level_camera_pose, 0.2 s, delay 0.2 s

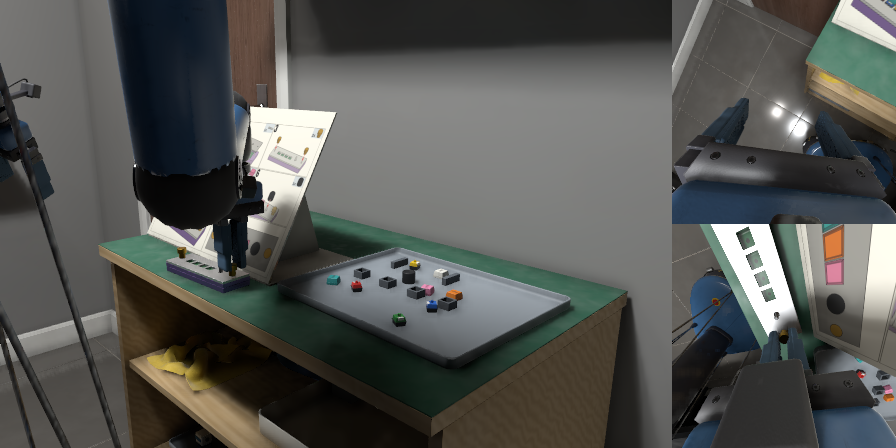R -163 282 858, 0 100 0, 79 0 62, 14. L -543 181 994, 0 88 47, 87 24 -43, 94. Camera 329, 0 25 97, 100 0 0
R459571464500600500579500562014 L364545499500588547587524457094

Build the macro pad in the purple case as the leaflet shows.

R459570464500600500597500475000
